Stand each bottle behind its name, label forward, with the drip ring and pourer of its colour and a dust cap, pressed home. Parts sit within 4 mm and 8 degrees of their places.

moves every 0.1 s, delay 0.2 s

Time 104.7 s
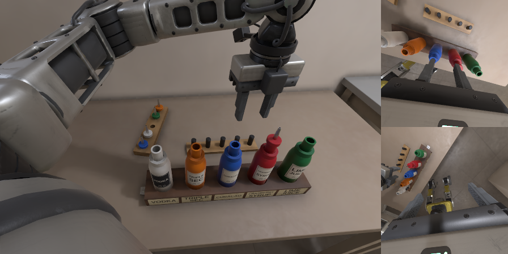C545 R580503273500600500581500442110e587468204 L523572328501600500599499517046e452530338 E536545

L446525519
L446525519
L446526519
L446526519
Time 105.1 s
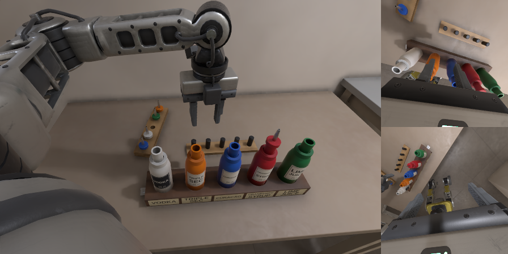C545 R580503273500600500581500442110e587468204 L502581335501600500599499517046e427534332 E536545

L446525519
L446526518
L448528518
L453533517
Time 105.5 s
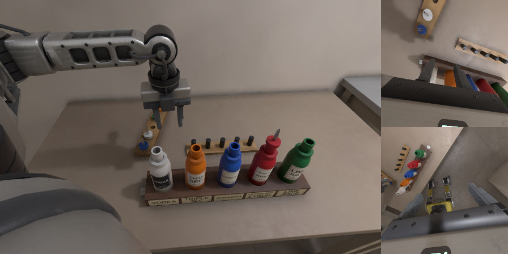C545 R580503273500600500581500442110e587468204 L475594344501600500599499517046e407534320 E536545

L460537515
L475536509
L490531503
L498518501
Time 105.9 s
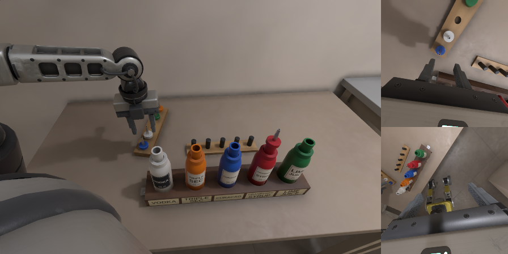C545 R580503273500600500581500442110e587468204 L459609350501600500599500517046e400533313 E536545

hold
L501500500
hold
hold
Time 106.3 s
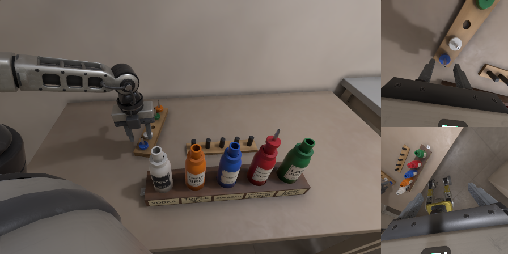C545 R580503273500600500581500442110e587468204 L458614350500600500599500517046e401534314 E536545

hold
L500518500
L501533501
L501527500
L500511500500500500460
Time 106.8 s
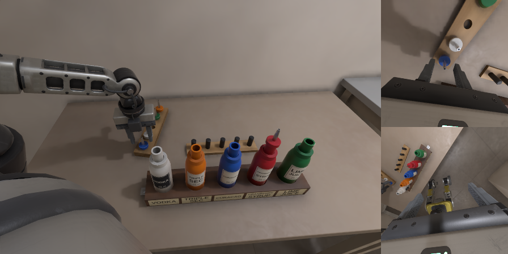C545 R580503273500600500581500442110e587468204 L458621350500600500599500517046e403536316 E536545

L500502500501500500460
L500500500500500500460
hold
L500498500500500500500
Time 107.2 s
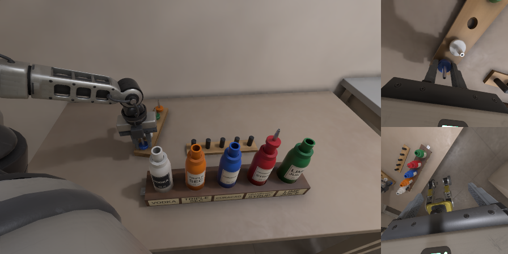C545 R580503273500600500581500442110e587468204 L458624350500600500598500517030e403537316 E536545

L500486500
L502471499
L509460496
L518456491
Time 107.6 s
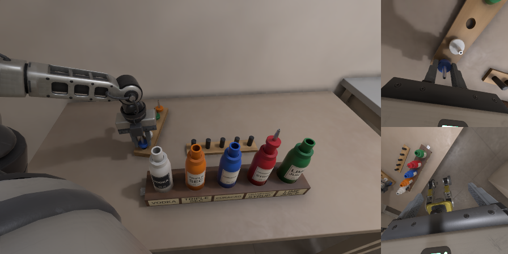C545 R580503273500600500581500442110e587468204 L459615350500600500598500517030e402535315 E536545

L530457485
L541461479
L547466476
L549468475
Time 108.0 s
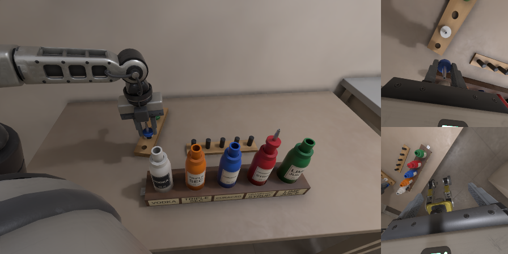C545 R580503273500600500581500442110e587468204 L471599344500600500598500517030e404534318 E536545

L549469475e538502527
L549469475e545498527
L549469475
L550469475
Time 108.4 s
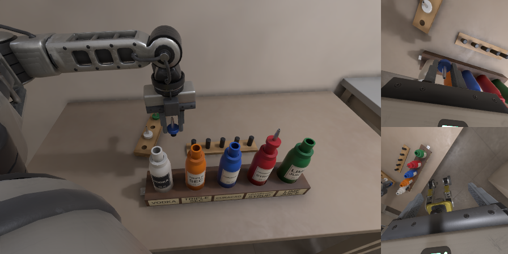C545 R580503273500600500581500442110e587467204 L492585333500600500598500517030e420535329 E536545

L550470475
L549473475
L544482478e550487508
L536494482e539485502
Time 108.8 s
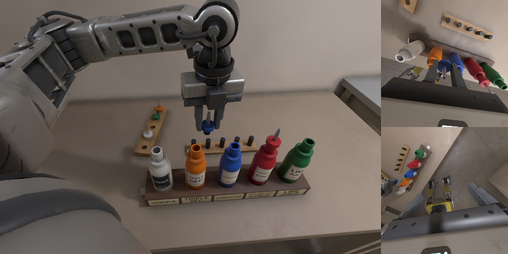C545 R580503273500600500581500442110e587468204 L514572322500600500598500517030e445533337 E536545

L521509489e521494501
L509519495
L502515499
L500506500
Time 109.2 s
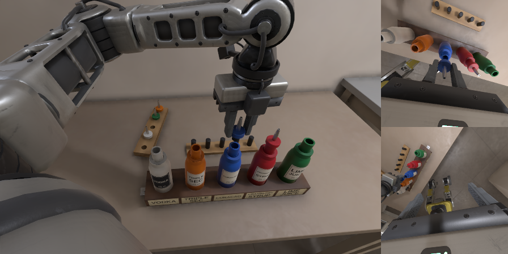C545 R580503273500600500581500442110e587468204 L524575317500600500598500517030e456530338 E536545

hold
L500500500
hold
L500501501
L500503502
L500509502
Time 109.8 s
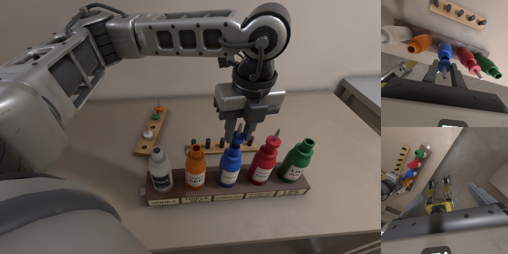C545 R580503273500600500581500442110e587468204 L524576317500600500599500517030e456531338 E536545

L500515501
L500517500
L500517499
L500517500
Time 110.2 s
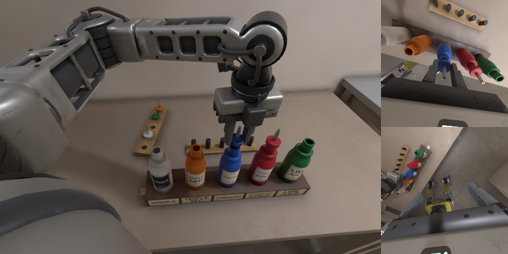C545 R580503273500600500581500442110e587468204 L524581318500600500599500517030e455534338 E536545

L500521500
L499522500
hold
L500521500
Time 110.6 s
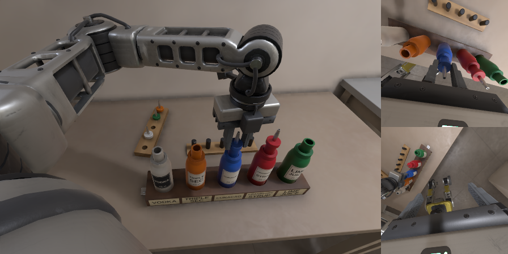C545 R580503273500600500581500442110e587468205 L525583318501600501599499517031e456535339 E536545

hold
L500519500
L500510500
L500502500499500501516
L500500500
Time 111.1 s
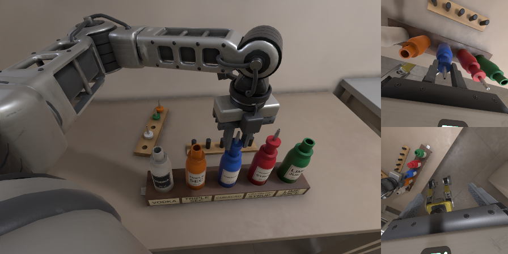C545 R580503273500600500581500442110e587468205 L525583318501600501599499517030e456535339 E536545

hold
hold
L500497500
L500486500
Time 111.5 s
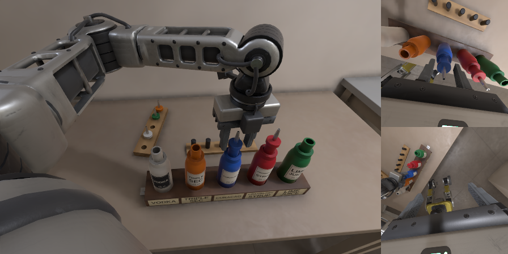C545 R580503273500600500581500442110e587467204 L524583318500600500599500517046e455534338 E536545

L500473500
L499463501
L497461503500499500500
L489473513500498500500
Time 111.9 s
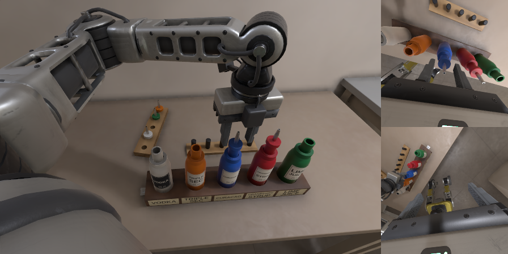C545 R580503273500600500581500442110e587468204 L524575318500600500599500517046e456530338 E536545

L480490524500497500500
L470506535500497500500
L465518541500496501500
L463524543500495501500e457509492
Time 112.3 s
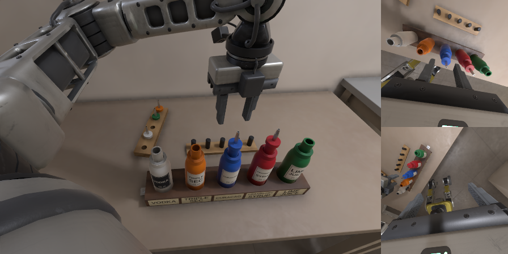C545 R580503273500600500581500442110e587468204 L518566325501600500598499520046e446528338 E536545

L463525543500495500500e461506490
L463526543500496500500
L463526543500496500500
L463526543501495500500
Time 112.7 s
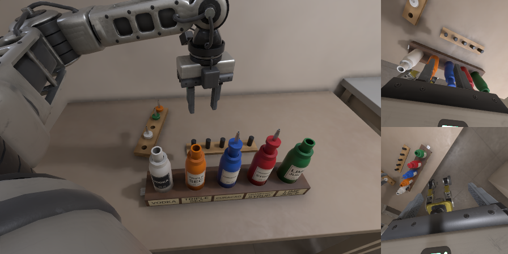C545 R580503273500600500581500442110e587468204 L502575344500600500596500527046e429531333 E536545

L463525543501495500500
L463525543500495500500
L463525543500495500500
L464526542501496500500
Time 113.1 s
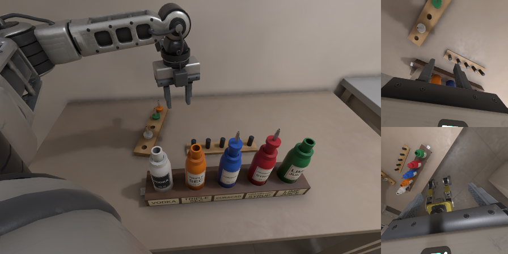C545 R580503273500600500581500442110e587468204 L486587362500600500594500533046e421534329 E536545

L465528541501496500500
L468533538501496501500
L474538532500496501500
L484537519
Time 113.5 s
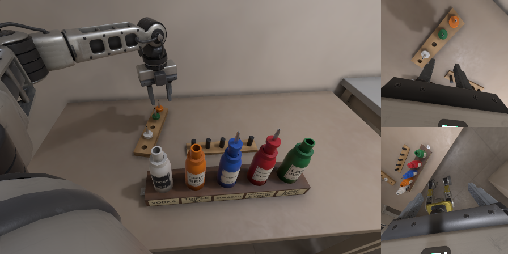C545 R580503273500600500581500442110e587468204 L470599380500600500592500540046e420538329 E536545

L494531507
L500518501
L502506500501500500500
hold
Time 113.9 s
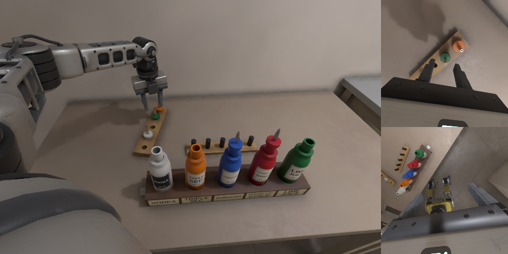C545 R580503273500600500581500442110e587468204 L463613387500600499591501542046e424542330 E536545

hold
L500518500e504503501
L501533500
L501527500
